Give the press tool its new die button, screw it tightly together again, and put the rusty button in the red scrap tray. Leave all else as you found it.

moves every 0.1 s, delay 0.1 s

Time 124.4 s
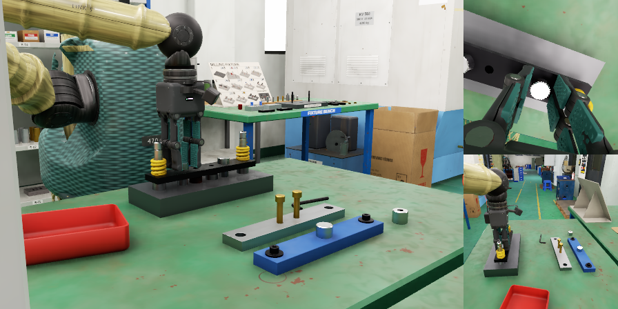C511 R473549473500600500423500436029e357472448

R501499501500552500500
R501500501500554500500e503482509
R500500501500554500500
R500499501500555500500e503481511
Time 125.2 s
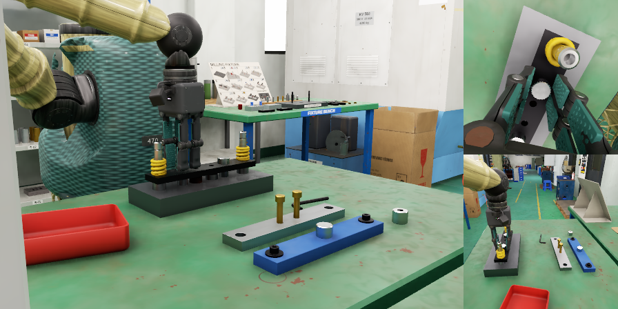C511 R473549473500600500437500578028e360456456

R500499500500554500500e507476516
R501499500500555500500
R501500500500555500500e509475519
R501500501500554500500
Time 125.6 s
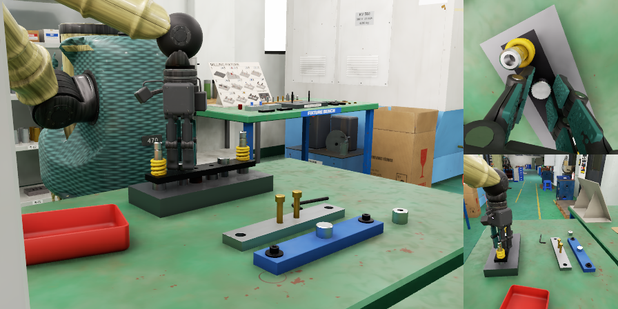C511 R473550473500600500514500599028e363446463

R500499500500554500500e511474523
R500499500500554500500
R500500500500555500500e515472528
R500499501499555500500e517472530
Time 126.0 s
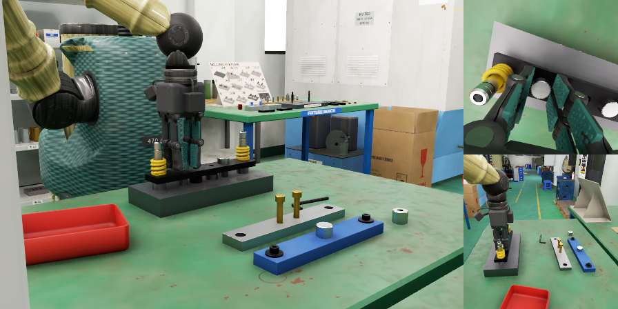C511 R473550473500600500582500558028e368434473

R500499501499554500500
R500499500500554500500e522472535
R500499500500554500500e524474536
R500500500500554500500
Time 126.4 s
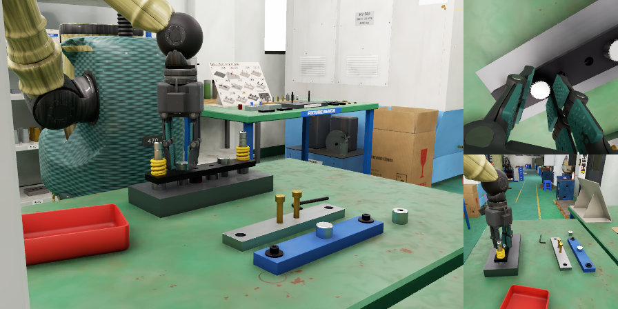C511 R473550473500600500598500480028e376422487

R500500501500555500500e529477540
R501499501499555500500
R501500500499554500500e532482541
R500500500500551499500
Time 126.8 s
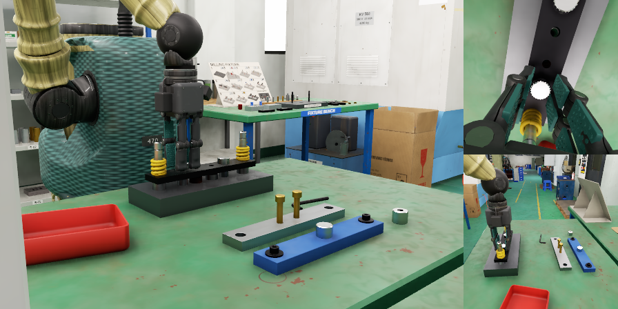C511 R474550473500600500552500414028e389412505

R500500500500534499500
R500500500500510500472
R500500500500481501500e488504485
R500500500500458500500
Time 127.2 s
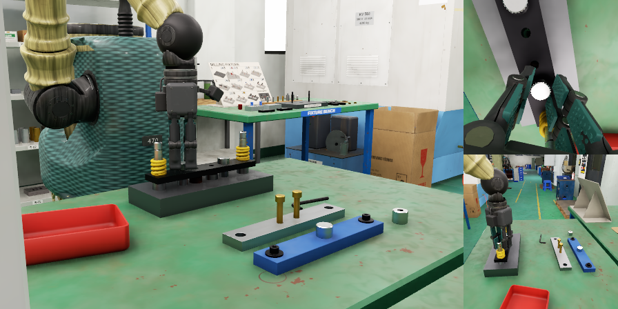C511 R474550474500600500519500402023e398409515

R499500500500447500500e466516459
R500500500500444500500
R500500499500444500500e467523456
R500500499500445500500
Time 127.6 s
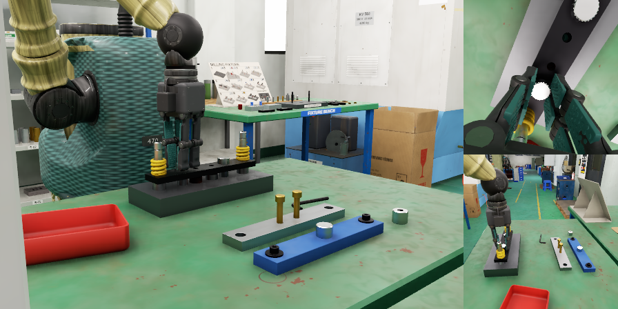C511 R474550474500600500582500443022e386414500

R500500499501445500500e471529457
R500500499501445500500e473531458
R501500499501445500500e477532461
R501500499500444500500
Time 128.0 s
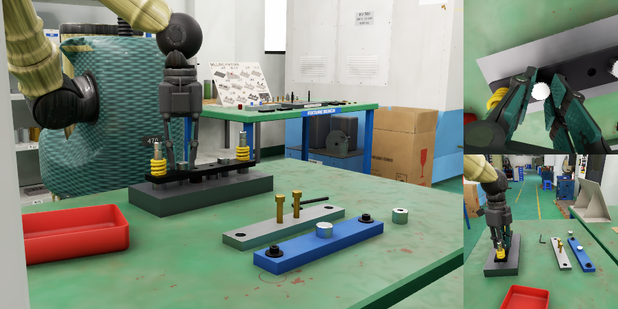C511 R473550474500600500598500521022e373425483

R501500499500444500500e482531468
R501500499500445500500
R501500499500445500500e487530473
R501500500500445500500
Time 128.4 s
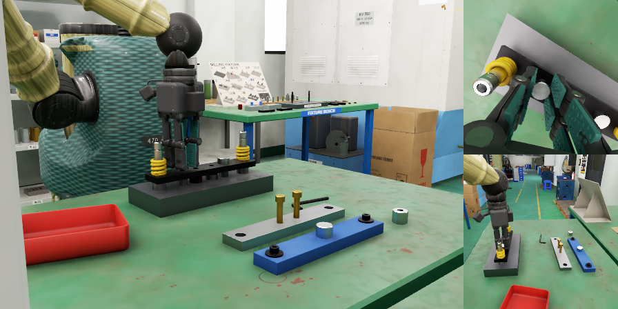C511 R473549474500600500551500586022e366438470

R501500500500445500500e490529478
R501500500500444500500
R501500500501445500500e492527481
R501500500501445500500
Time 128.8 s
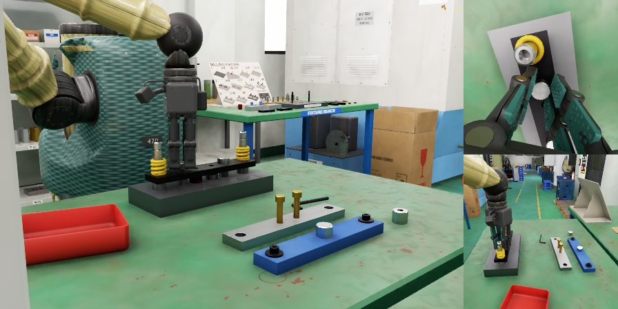C511 R473549473499600500472500596022e361449461

R501500500501445500500e495524484
R501500501501445500500
R501500501501445500500e496523486
R501500501501445500500
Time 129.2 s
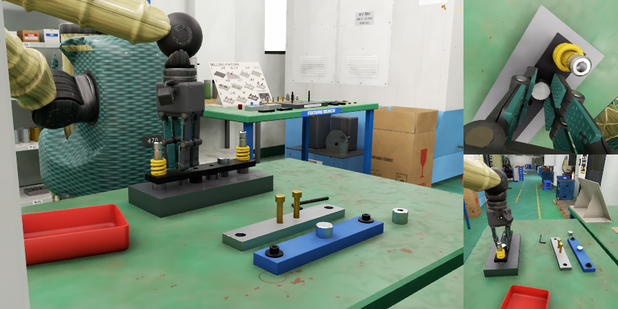C511 R473549473500600499411500545022e359459454

R501500501501446500500e498521489
R500500501500447501500
R500500501500447501500e500518491
R500500501500448501500
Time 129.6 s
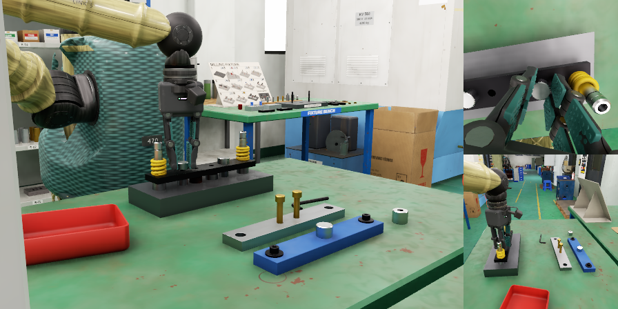C511 R473549473500600500406500467022e358467450

R500500501501463501500
R500500501500484501500
hold
hold
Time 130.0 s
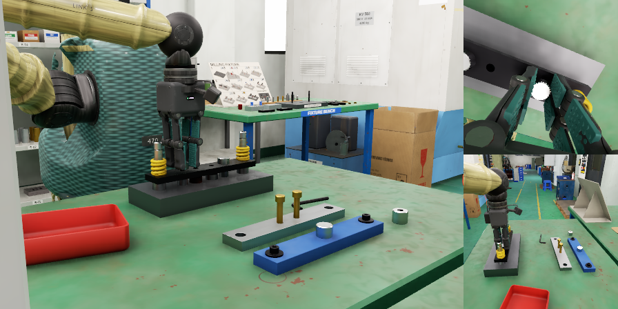C511 R473549473500600500429500430022e357472447

R500500500500502500510
R500500500500507500506e499502499
R500500501500524500500
R500500501500542500500
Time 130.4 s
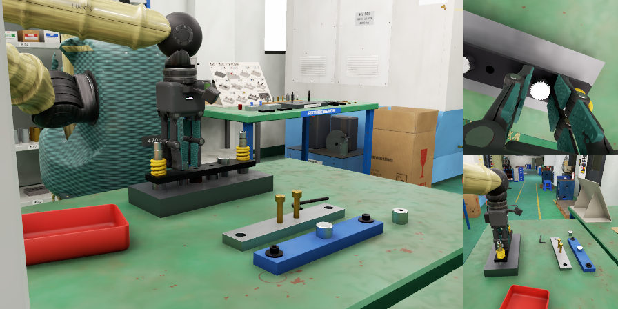C511 R473549473500600500423500437028e357472447

R500498501500550500500e502484508
R501498501500552500500
R500500499500553500500e503483509
R500500500500554500500
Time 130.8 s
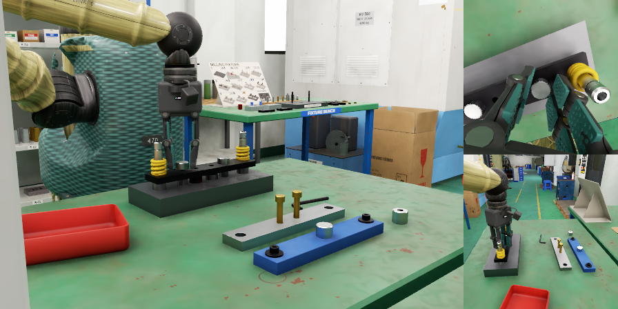C511 R473549473500600500400500506028e358466451

R500500501500554500500e504481511
R501499501500555500500
R501500500500555500500e505479513
R500499500500554500500
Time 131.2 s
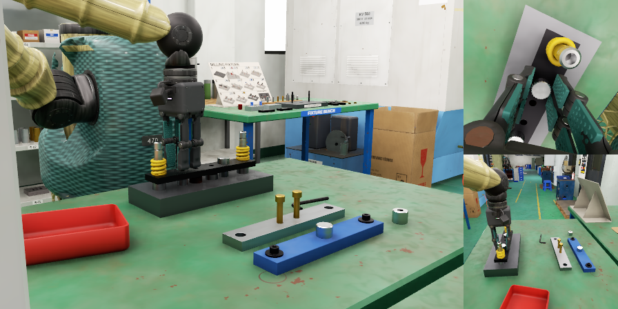C511 R473549473500600500436500577028e359457455

R500499501500554500500e506478516
R500499501500555500500
R500500500500555500500e509476518
R500499500500554500500
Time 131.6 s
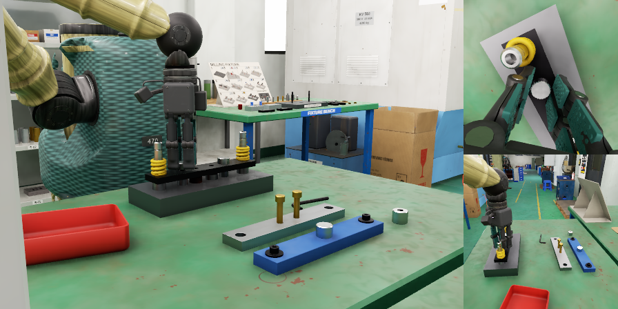C511 R473549473500600500512500599028e362447462

R500500500500554500500e512474522
R501499501500555500500e513473525
R501499501500555500500e515472527
R500499500500554500500e517471530
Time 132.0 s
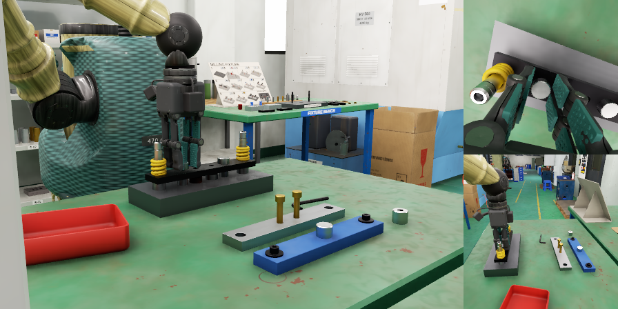C511 R474549473500600500581500559028e367436472

R500499500500554500500e519472532
R500499501499555500500e521472534
R500499501499555500500
R500500500500554500500e526474538
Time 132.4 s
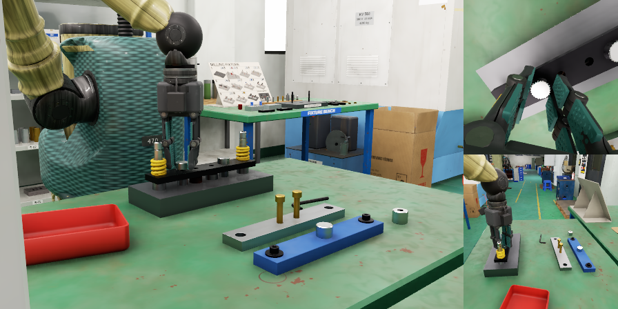C511 R473549474500600500598500481028e375424485

R501500500500554500500
R501500500500554500500e530479540
R500499501500554500500
R500500500500553499500e531484539
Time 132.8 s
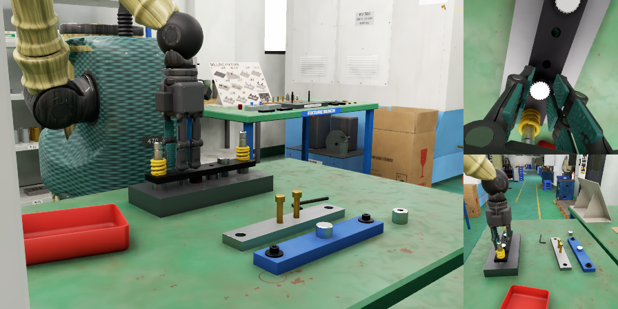C511 R474550474500600500554501416028e387413503

R500500500499536500500
R500500500499513500472
R499500500500484500500e487505486
R499500500500459500500
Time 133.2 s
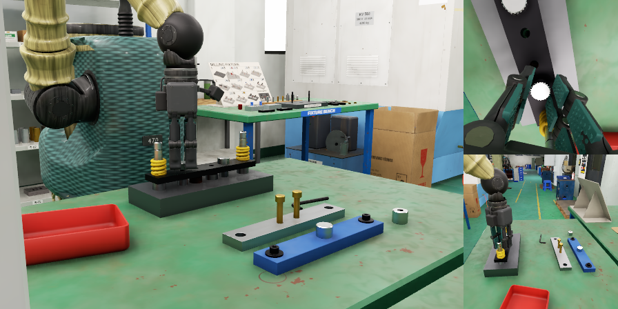C511 R474550474500600500517500402023e397409514

R500500500500446500500e466518457
R500500500500443501500
R500500500501443501500e468525454
R500500500501443500500
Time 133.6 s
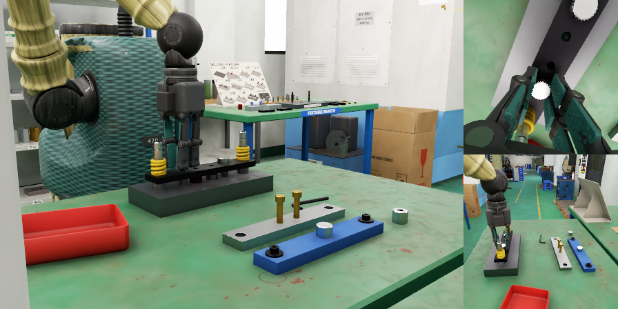C511 R473550474499600499581500442021e385415499

R501500500501444500500e471530456
R501500500501444500500
R501500500501444500500e477532462
R501500500501444500500
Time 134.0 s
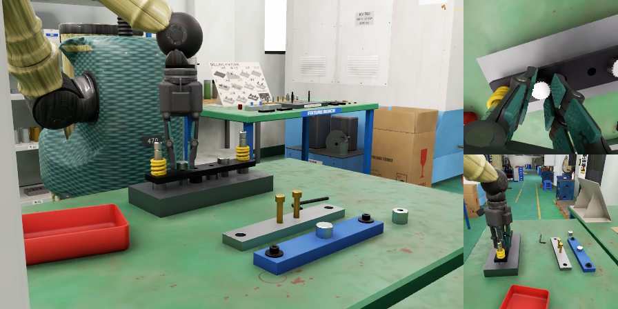C511 R473549474500600500598500521021e373426482

R501501500501444500500e482533468
R501501500500443500500
R501501500500443500500e486531473
R501501500500444500500
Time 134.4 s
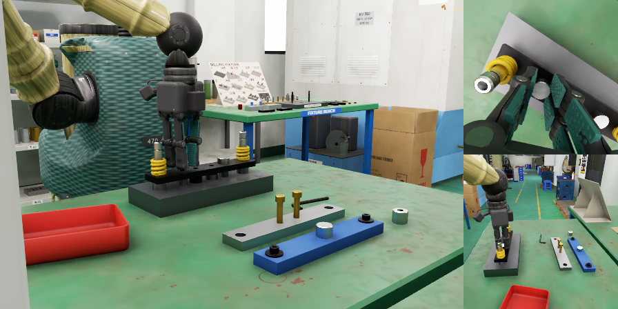C511 R473549473500600500549500587021e365439469

R501501500501444500500e491529477
R501501500500444500500
R501500500500444500500e493527481
R501500500500444500500
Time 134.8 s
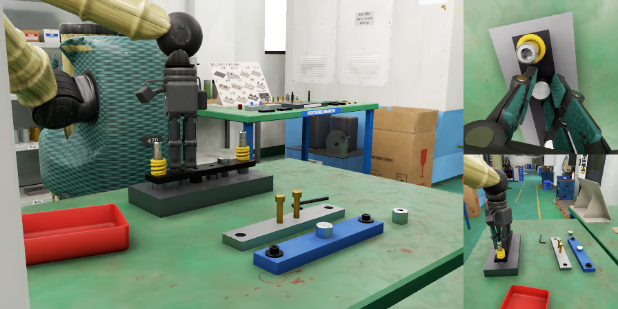C511 R473549473500600500469500595021e361450460

R501500500501445500500e495524485
R501500500500446500500
R501500500500446500500e496523487
R501500500500446501500
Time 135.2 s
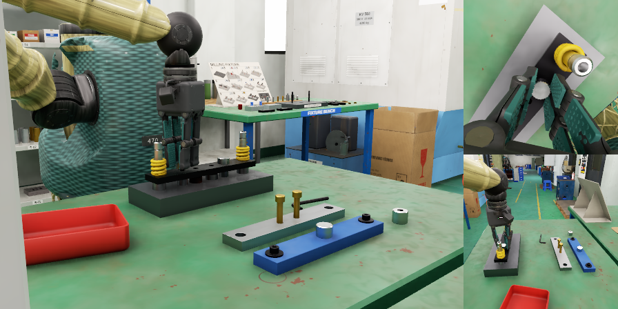C511 R473549473500600500409500542021e359460454

R500501500501447501500e498519490
R500500500501447500500
R500499500500459500500e498514493
R500498500500480500500
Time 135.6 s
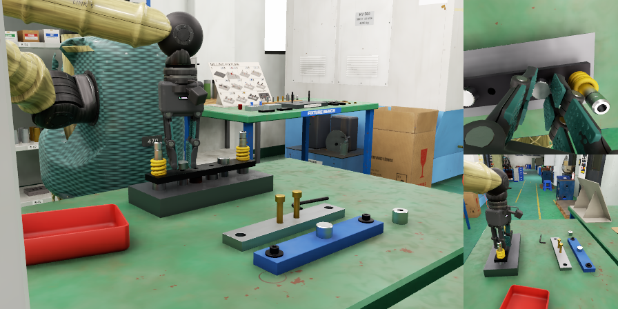C511 R473549473500600500406500466021e358468449

R501498500
hold
hold
R500499501
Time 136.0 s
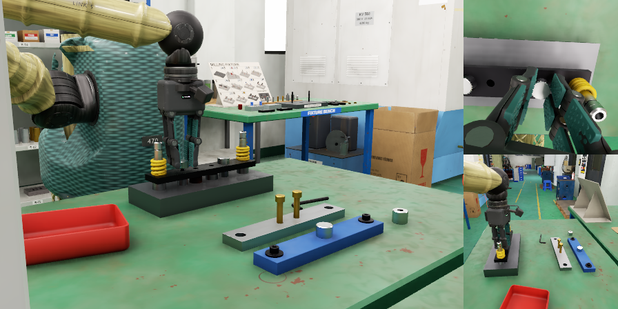C511 R473548473500600500410500457021e358470448

hold
R500500500
R500502500
R500503500500500500510
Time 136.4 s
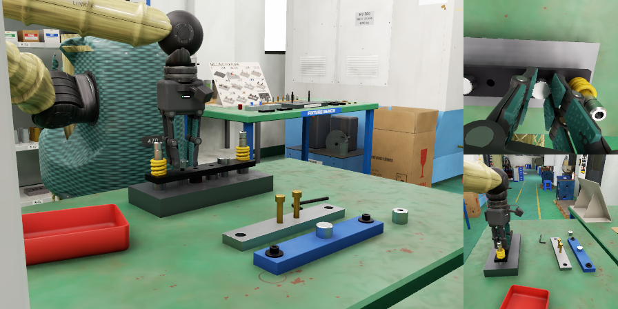C511 R473548473500600500409500458021e358470448

R500501500499500500507
R500500501
R500499501500500500500
R501495501
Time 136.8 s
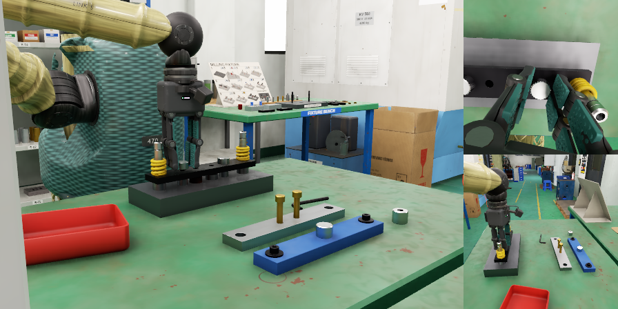C511 R473549473500600500409500458028e358470448

R501486500
R501473501500503500506
R501460502500508500500e496484509
R504459503500520500500e499480511
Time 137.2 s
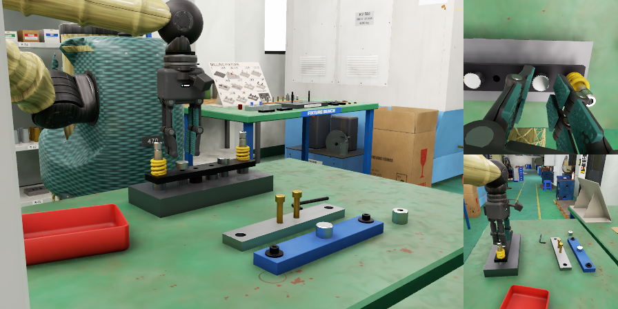C511 R473541473500600500408500461034e357468450

R506468505500535500500e503476514
R508482506500544500500e507474515
R508494507500547500500e509476514
R508502506500548500500e510478513
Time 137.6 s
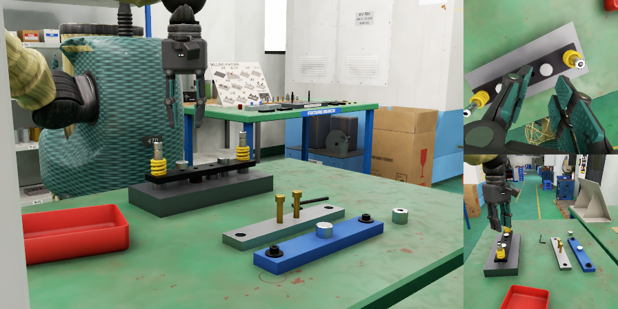C511 R476529475500600500401500512034e358458455

R507504506500548500500e510478514
R507503506500548500500e511477516
R508503507500548500500e512476517
R508503507499547500500e513476519
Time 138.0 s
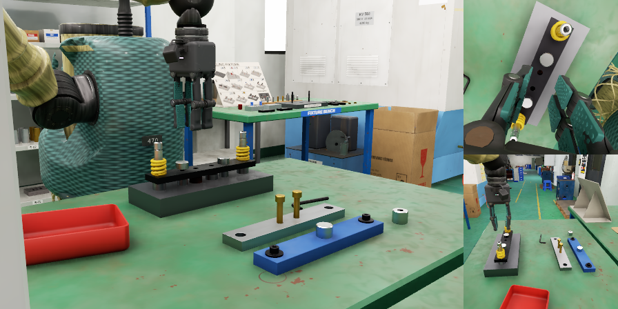C511 R479531478500600500434500575034e362448462

R508503507499547500500e513475520
R507503507500548500500e514475522
R507503506500548499500e515474524
R508503506500548499500e516474526
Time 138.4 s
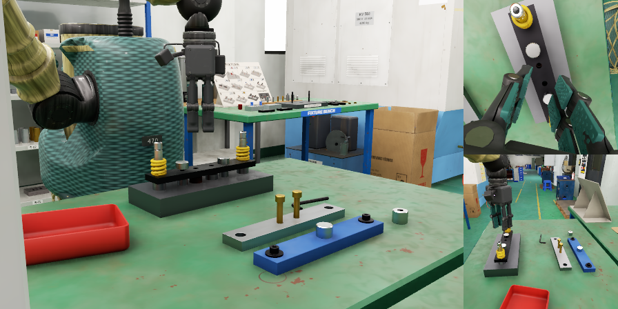C511 R482533481499600500499500600034e368437470

R508503507500548500500e518474528
R508503507500547500500e520474530
R508503506500547500500e521474533
R507503506500548500500e522474535
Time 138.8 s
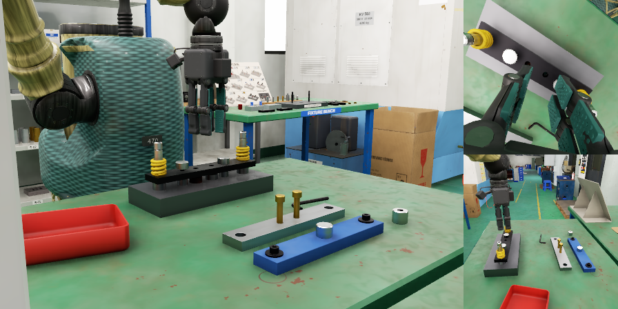C511 R486534484500600500565500576034e376426482

R507503507500548500500e523476537
R508503507499547500500e525477539
R508503506499547500500e526479541
R507503506500548499500e527481542
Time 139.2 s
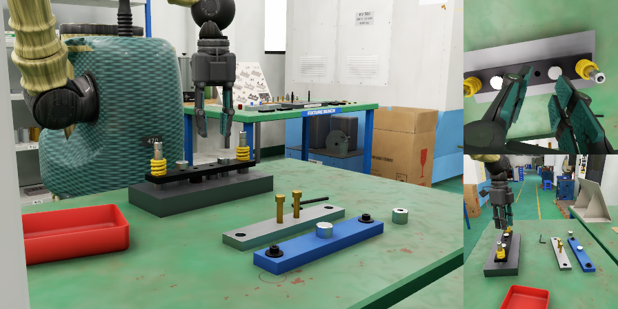C511 R489536486499600500599501515034e387416498

R507503506500548499500e528483543
R507503506500546500500e529486542
R508503506500544500500e529489541
R506503505500537500500e524492535
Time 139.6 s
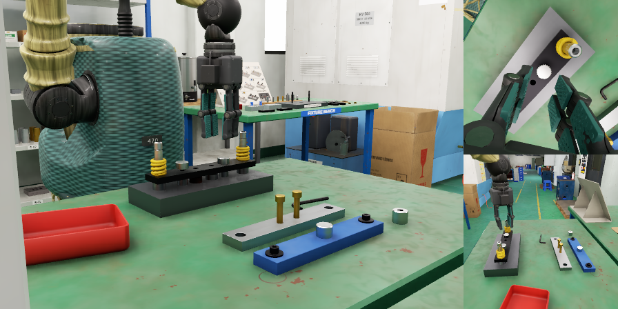C511 R492538489499600500585501447034e399408517

R504501504499526499500e517495525
R502501502500515500500e509498514
R501500501500506500500
hold
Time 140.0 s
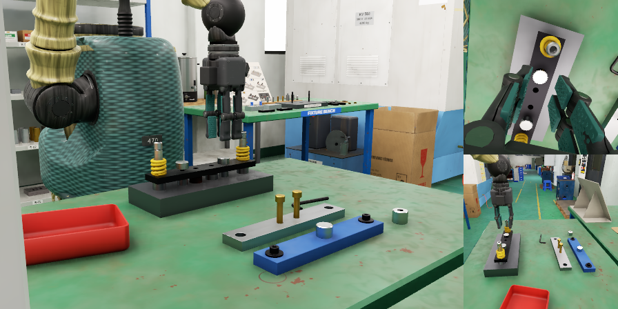C511 R494539490500600500562500421034e407406528

hold
hold
R500501500500503500494
R500501500500507500500
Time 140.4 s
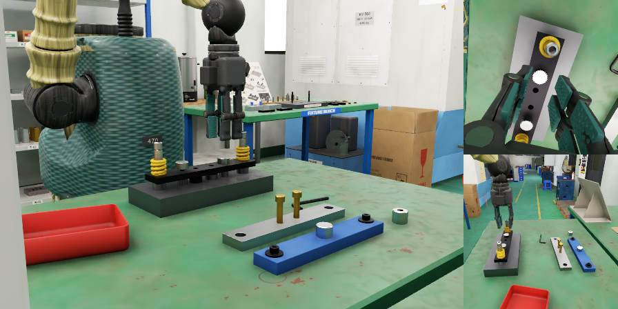C511 R494538490500600500561500421034e407406528

R500501501500511500500
R500501501500514500500
R499502500500515500500
R499503500500516499500e508499511
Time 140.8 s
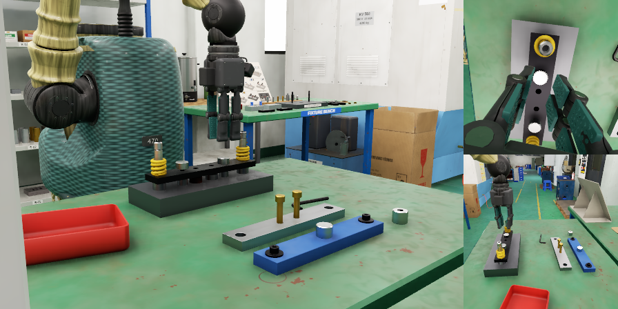C511 R494539490500600500546500411028e410406533

R499506501500517499500
R499510501500515500500
R500518501500509500500
R501524500e514506493
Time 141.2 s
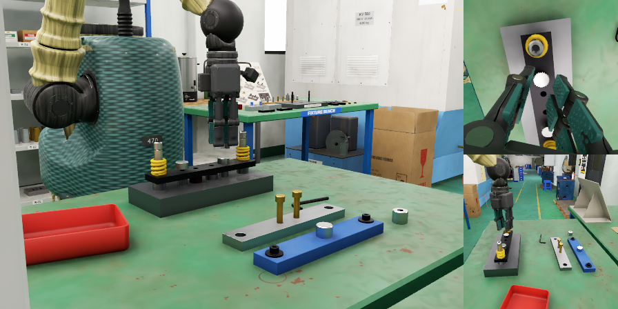C511 R493543490500600500525500403028e415406538

R500522499e512506490
R500515500e508504493
R500506501e504502498
Re501501500
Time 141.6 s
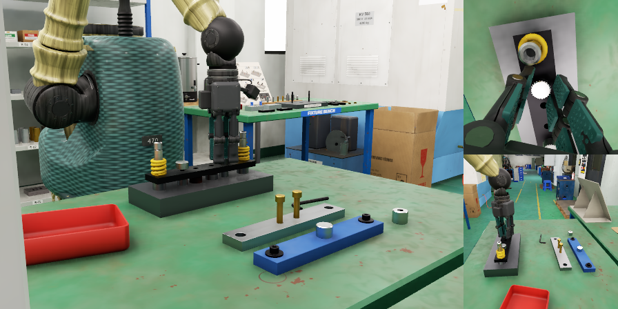C511 R493551490500600500524500403028e420408535

hold
R500500500500500500472
hold
R500500500
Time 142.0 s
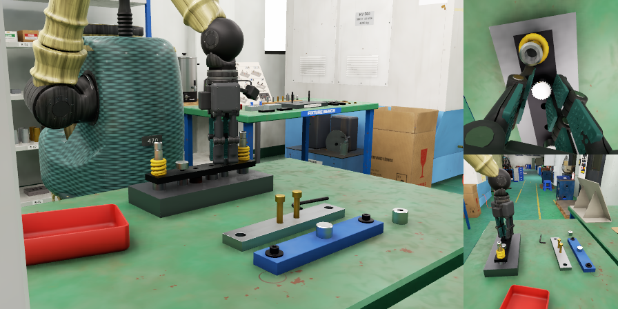C511 R493551490500600500524500403023e420408535

hold
hold
hold
R500500501500477501500
R500500501500454501500e477503461
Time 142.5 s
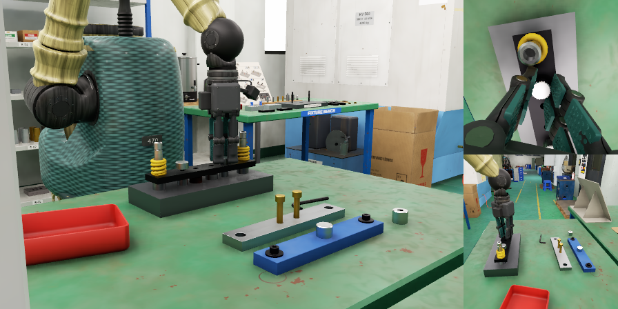C511 R493551490500600500528500404021e420408535

R499500501500445500500
R499500501501445500500e470510449
R500500501501445500500
R500500500501444501500e473517447
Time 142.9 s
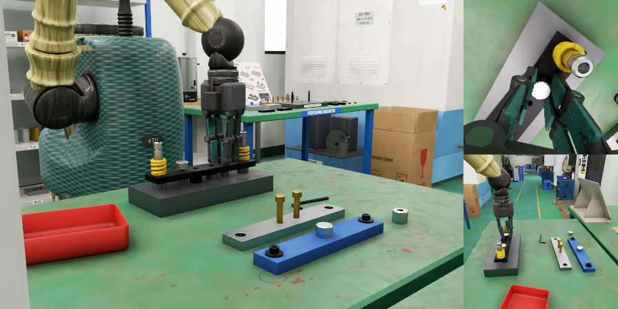C511 R493551490500600499588499453021e410410518

R500501500501444501500
R500501500501445501500e475523449
R500501501501445501500
R500501501501445501500
